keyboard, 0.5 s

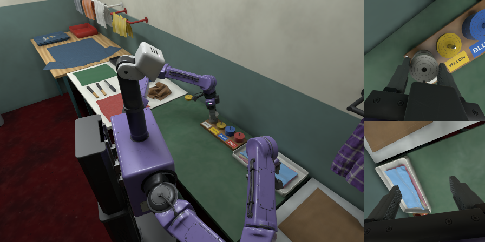R 281 703 519, 28 94 20, -85 34 -41, 93. L 160 812 1057, 21 98 -3, -15 0 -99, 54. Base. Camera 887, -2 63 78, 100 3 0

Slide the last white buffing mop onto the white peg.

L> f18 x1
